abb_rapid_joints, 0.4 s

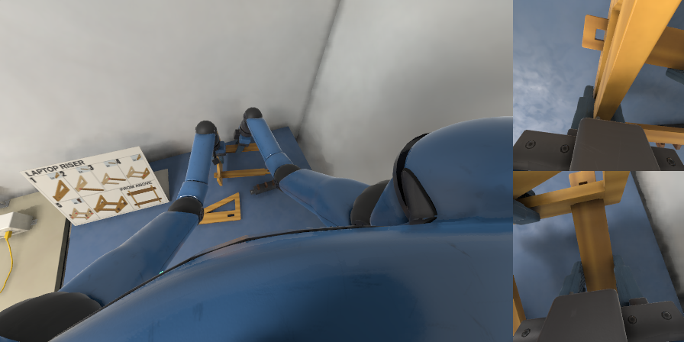R joints -4 31 62 19 -86 -73, 634 -100 83, 8 34 -94, 97 -23 0, 41. L joints -21 31 64 3 -95 8, 582 11 90, -1 -4 -100, -23 -97 4, 16. Torso joints 724. Base. Camera 92 -20 851, 44 -14 -89, -31 -95 0
T_ROB_R: MoveAbsJ [-4.3,30.9,61.6,19.5,-86.1,-72.8], vmax, fine, tool0;
T_ROB_R: g_MoveTo 41.1;
T_ROB_L: MoveAbsJ [-21.2,31.5,64.2,2.5,-95.4,8.3], vmax, fine, tool0;
T_ROB_L: g_MoveTo 15.9;
Set_torso [724.4];
Set_base [0.0,0.0,0.0];

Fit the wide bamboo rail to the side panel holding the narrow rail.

T_ROB_R: MoveAbsJ [-4.3,30.8,61.7,19.5,-86.2,-72.7], vmax, fine, tool0;
T_ROB_R: g_MoveTo 66.1;
T_ROB_L: MoveAbsJ [-21.1,31.4,64.5,2.7,-95.5,8.2], vmax, fine, tool0;
T_ROB_L: g_MoveTo 0.2;
Set_base [-0.1,0.2,0.0];
